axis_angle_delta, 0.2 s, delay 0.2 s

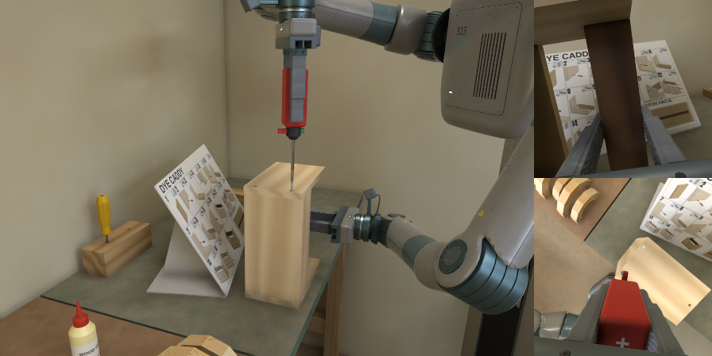R 527 17 427, -1 0 -100, -3 -100 0, 42. L 479 -163 135, 85 -53 -1, -53 -85 0, 50. Base. Camera 733 763 538, -19 -93 -30, -98 20 0

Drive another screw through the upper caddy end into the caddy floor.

right position: 0.0 0.0 -0.6; gripper: 3.2
left position: 0.0 0.0 0.0; rotation: -0.73 0.62 -0.30 0.1; gripper: 3.9
base: 0.0 0.0 0.0
